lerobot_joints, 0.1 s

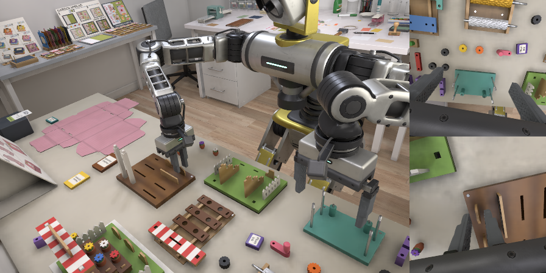R joints 95 35 -104 107 -89 78 -26, 413 -119 48, 0 0 -100, 99 12 0, 22. L joints 110 73 -92 110 -79 104 -142, 380 344 197, 0 0 -100, 0 -100 0, 110. Torso joints 296. Base. Camera 770 544 617, -48 -69 -54, -77 63 -12
{"right_j1.pos": 94.8, "right_j2.pos": 35.4, "right_j3.pos": -104.1, "right_j4.pos": 107.1, "right_j5.pos": -89.4, "right_j6.pos": 78.2, "right_j7.pos": -25.9, "right_grip.pos": 20, "left_j1.pos": 109.7, "left_j2.pos": 73.3, "left_j3.pos": -92.1, "left_j4.pos": 110.3, "left_j5.pos": -78.7, "left_j6.pos": 103.7, "left_j7.pos": -141.7, "left_grip.pos": 100, "t1.pos": 296.0, "forward.pos": 0.0, "left.pos": 0.0, "turn_left.pos": 0.0}

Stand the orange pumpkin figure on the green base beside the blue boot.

{"right_j1.pos": 93.1, "right_j2.pos": 35.2, "right_j3.pos": -105.0, "right_j4.pos": 106.7, "right_j5.pos": -91.3, "right_j6.pos": 76.8, "right_j7.pos": -25.7, "right_grip.pos": 20, "left_j1.pos": 109.7, "left_j2.pos": 73.3, "left_j3.pos": -92.1, "left_j4.pos": 110.4, "left_j5.pos": -78.7, "left_j6.pos": 103.7, "left_j7.pos": -141.7, "left_grip.pos": 100, "t1.pos": 296.0, "forward.pos": 0.0, "left.pos": 0.0, "turn_left.pos": 0.0}
